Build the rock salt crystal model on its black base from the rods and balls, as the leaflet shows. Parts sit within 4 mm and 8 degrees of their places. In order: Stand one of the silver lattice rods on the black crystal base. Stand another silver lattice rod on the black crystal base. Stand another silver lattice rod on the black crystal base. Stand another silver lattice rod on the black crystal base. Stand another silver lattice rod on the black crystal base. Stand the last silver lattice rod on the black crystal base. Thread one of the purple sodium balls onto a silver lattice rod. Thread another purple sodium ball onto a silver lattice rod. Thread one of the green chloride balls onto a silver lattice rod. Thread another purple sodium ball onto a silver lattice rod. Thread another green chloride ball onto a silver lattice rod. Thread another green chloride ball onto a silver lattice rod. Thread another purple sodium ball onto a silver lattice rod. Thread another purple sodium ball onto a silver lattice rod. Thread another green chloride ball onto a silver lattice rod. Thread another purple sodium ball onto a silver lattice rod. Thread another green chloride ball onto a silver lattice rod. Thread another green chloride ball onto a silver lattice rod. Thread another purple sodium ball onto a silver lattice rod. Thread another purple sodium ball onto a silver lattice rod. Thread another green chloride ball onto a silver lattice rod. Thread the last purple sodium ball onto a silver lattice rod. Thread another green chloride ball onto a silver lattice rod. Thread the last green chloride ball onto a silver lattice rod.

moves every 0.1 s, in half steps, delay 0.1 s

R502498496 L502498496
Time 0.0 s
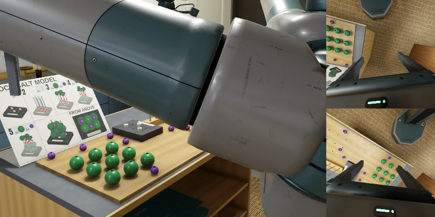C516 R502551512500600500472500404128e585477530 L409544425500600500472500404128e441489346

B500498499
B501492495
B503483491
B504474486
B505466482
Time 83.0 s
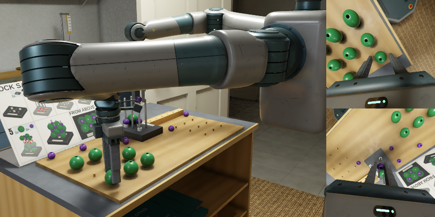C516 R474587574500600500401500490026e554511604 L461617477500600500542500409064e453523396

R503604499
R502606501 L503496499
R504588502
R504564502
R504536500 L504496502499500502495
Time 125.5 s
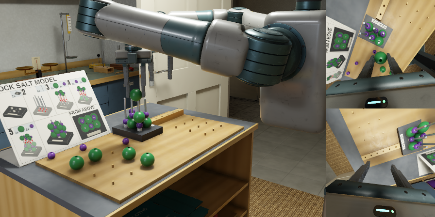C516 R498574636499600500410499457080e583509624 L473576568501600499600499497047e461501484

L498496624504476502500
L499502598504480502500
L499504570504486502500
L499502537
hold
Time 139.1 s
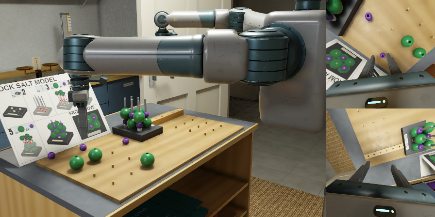C516 R499574637500600500410500456080e584509624 L424609544500600500516500401044e451525463

hold
hold
L501508498
L501520498
L501540498
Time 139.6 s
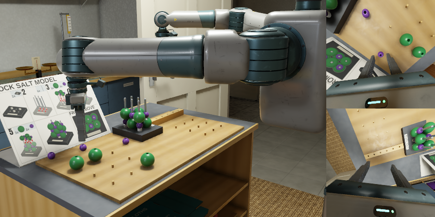C516 R499574638500600500410500456080e584509624 L423611543500600500517500401044e451526463

L501554498
L501552498
L501542498
L501522498
L503510497500500500478
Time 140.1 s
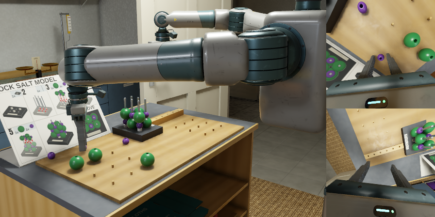C516 R499575638500600500410500456080e584509624 L423621543500600500517500401044e451532465

L503500497
L503496499
hold
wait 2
L501494498
L503484499
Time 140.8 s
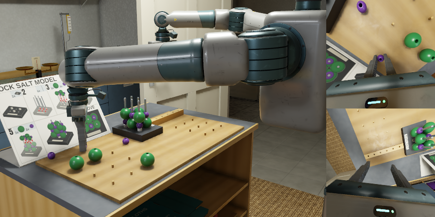C516 R499574638500600500410500456080e584509624 L423621543500600500517500401025e451532465

L507468503
L520444514
L535422529500502500500
L554408546
Re491504496 L566404557500504500500e516446547
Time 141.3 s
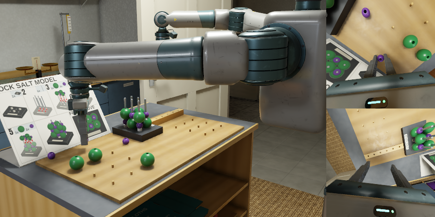C516 R499574638500600500410500456080e584509624 L427612546500600500516500401025e451525466

L576406565
L579410569
L582416570500502500500
L583420573500502500500
L587424575500504500500
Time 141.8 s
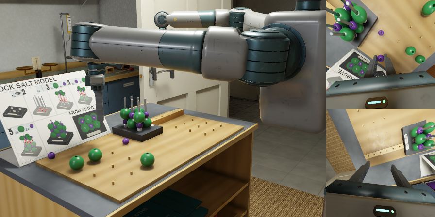C516 R499575638500600500410500456080e584509624 L442593560500600500514500401025e456514477

L588430577
L591438579500504500500
L594450583
L592464582
L589478576500502500500
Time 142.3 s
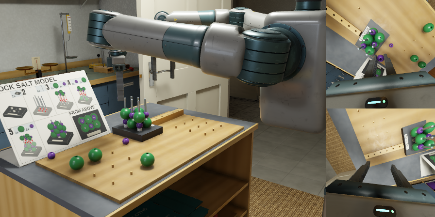C516 R499575638500600500410500456080e584508624 L461580577500600500512500401025e466508494

L571490561
L552498541
L528500521503502499500
hold
hold
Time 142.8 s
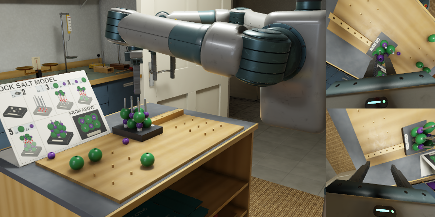C516 R499575638500600500410500456080e584508624 L473579588500600500511500401025e472509502

hold
hold
hold
L502508496
L500518496
